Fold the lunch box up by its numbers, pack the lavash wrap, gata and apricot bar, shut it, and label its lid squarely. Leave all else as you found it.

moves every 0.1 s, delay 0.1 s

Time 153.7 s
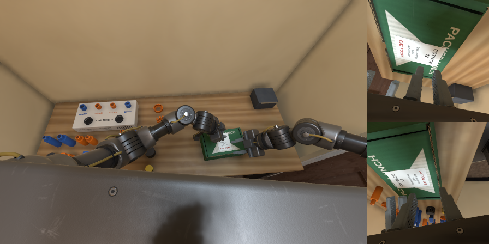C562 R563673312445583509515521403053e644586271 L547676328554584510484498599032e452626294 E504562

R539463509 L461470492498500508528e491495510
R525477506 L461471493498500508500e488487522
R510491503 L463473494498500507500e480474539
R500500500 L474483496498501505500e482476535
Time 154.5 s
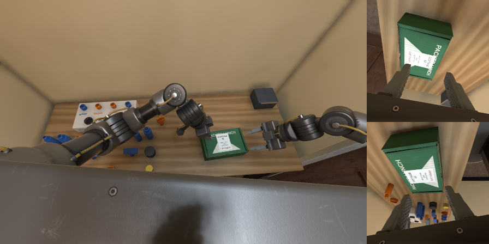C562 R574663314445583509515521403060e650577267 L529663325543590507485500599060e443618306 E504562

hold
hold
R500500500 L499500501
hold
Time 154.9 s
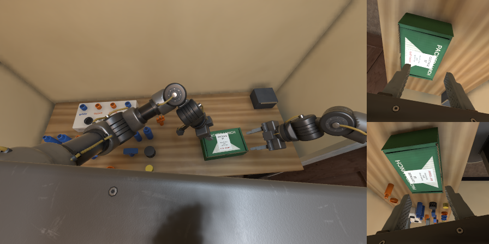C562 R574663314445583509515521403060e650577267 L529663325543590507485500599060e443618306 E504562

hold
hold
hold
hold
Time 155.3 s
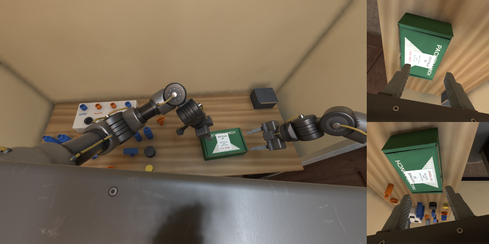C562 R574663314445583509515521403060e650577267 L529663325543590507485500599060e443618307 E504562

hold
hold
hold
hold
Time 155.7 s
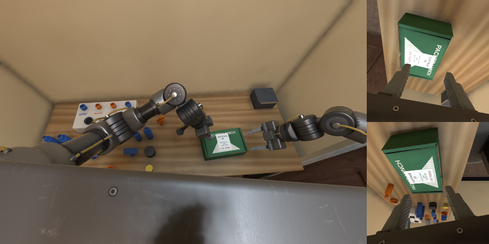C562 R574663314445583509515521403060e650577267 L529663325543590507485500599060e443618307 E504562

hold
hold
hold
hold
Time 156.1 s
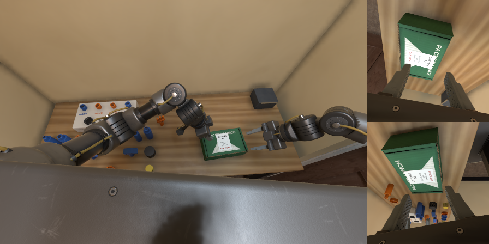C562 R574663314445583509515521403060e650577267 L529663325543590507485500599060e443618307 E504562

done
